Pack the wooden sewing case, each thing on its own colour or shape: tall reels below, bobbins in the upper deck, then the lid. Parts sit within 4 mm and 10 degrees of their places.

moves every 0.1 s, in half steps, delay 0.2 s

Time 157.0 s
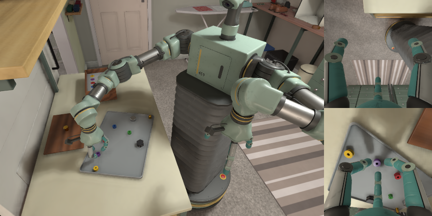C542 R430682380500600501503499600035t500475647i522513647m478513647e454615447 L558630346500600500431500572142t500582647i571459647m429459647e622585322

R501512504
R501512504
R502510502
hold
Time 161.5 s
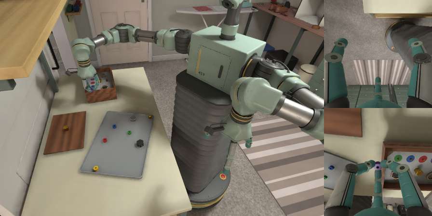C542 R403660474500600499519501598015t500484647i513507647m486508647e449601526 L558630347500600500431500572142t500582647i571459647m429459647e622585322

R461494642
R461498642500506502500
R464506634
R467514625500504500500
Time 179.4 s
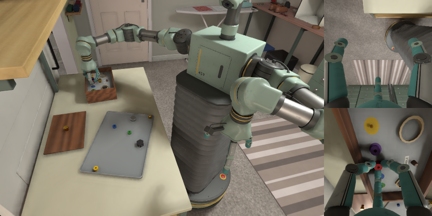C542 R393672508500600500593500464015t500485647i514508647m486508647e456605540 L558630347500600500431500572142t500582647i571459647m429459647e622585322

Rt500499500i501501500m499501500
Rt500498500i502501500m498501500
Rt500497499i503502499m497502499
Rt500495499i504502499m496502499
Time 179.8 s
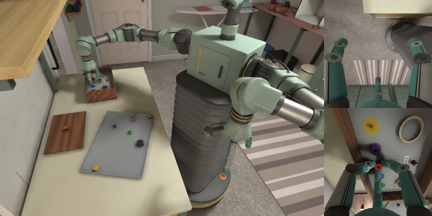C542 R393672508500600500593500464019t500484647i515509647m485509647e456605540 L558630347500600500431500572142t500582647i571459647m429459647e622585322

Rm497502500
Ri502501500
Rt500497500i502501500m498501500
R502494498
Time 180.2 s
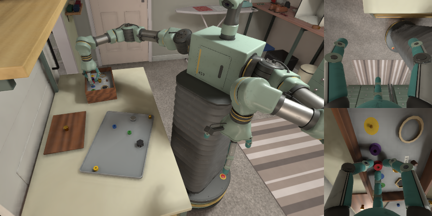C542 R393672508500600500593500464027t500479646i519511646m481511647e456605540 L558630347500600500431500572142t500582647i571459647m429459647e622585322

R502490498t500497501
R502484498
R502476498
R502466500
R507458495t500499499i502501500m498501500
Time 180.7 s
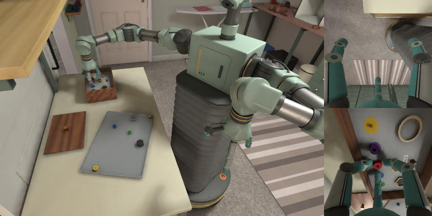C542 R393671508500600500593500464031t500476647i520512646m480511647e456605540 L558630347500600500431500572142t500582647i571459647m429459647e622585322

R515454482
R528454459
R542460431500502500500
R557468407
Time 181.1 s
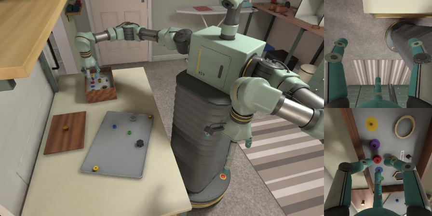C542 R394665506500600500593500464034t500475646i521512646m478512647e456604540 L558630347500600500431500572142t500582647i571459647m429459647e622585322

R568478388500502500500
R573486381500504500500
R575492377
R577496375
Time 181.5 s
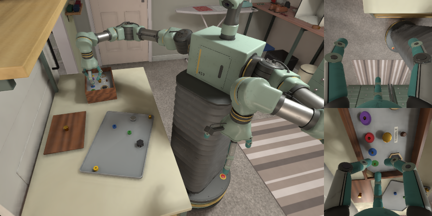C542 R402660492500600500593500463035t500475646i522513646m478512647e456603539 L558630347500600500431500572142t500582647i571459647m429459647e622585322

R577496375500504500500
R575498375
R575498375498504500500
R577498375
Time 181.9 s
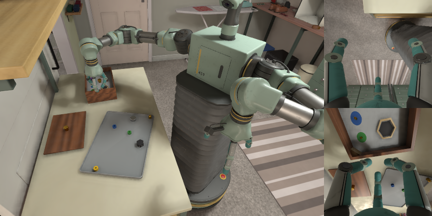C542 R414660472500600501592501461035t500475646i522513646m478512647e452606532 L558630347500600500431500572142t500582647i571459647m429459647e622585322

R575496375498504500500
R575498375
R575502377500504500500
R572510383
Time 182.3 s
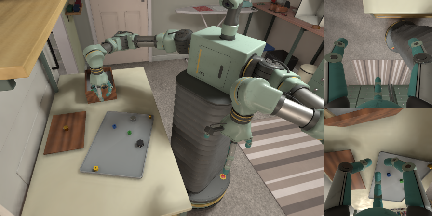C542 R425660451500600500591500459035t500475646i522513646m478512647e447610520 L558630347500600500431500572142t500582647i571459647m429459647e622585322

R565522394
R554538410500502500500
R544556429e501536432
R533568448
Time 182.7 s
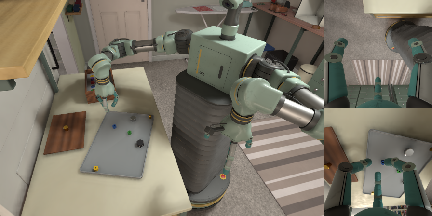C542 R436662433499600500591501458035t500475646i522513646m478512647e444614504 L558630346500600500431500572142t500582647i571459647m429459647e622585322

R522574469
R512570483
R505552493
R502532498
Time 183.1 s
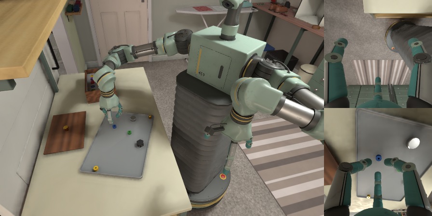C542 R441673424500600501591501458035t500475646i522513646m478512647e444620495 L558630346500600500431500572142t500582647i571459647m429459647e622585322

R502516500
R502506502
hold
hold
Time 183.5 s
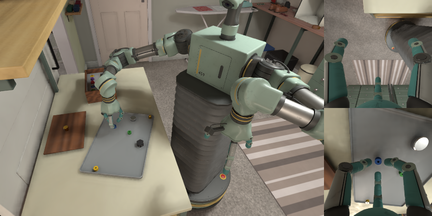C542 R441679424500600500591501458035t500475646i522513646m478512647e446625494 L558630346500600500431500572142t500582647i571459647m429459647e622585322

hold
hold
hold
R499498504
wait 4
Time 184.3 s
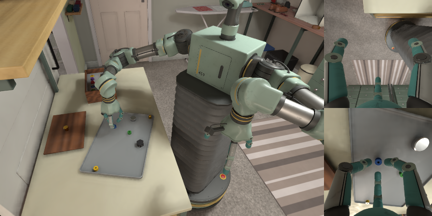C542 R441679424499600500591501458035t500475646i522513646m478512647e446625494 L558630346500600500431500572142t500582647i571459647m429459647e622585322

R502500502
R502506502
R502510502
R502512502
R502512500
R502512500
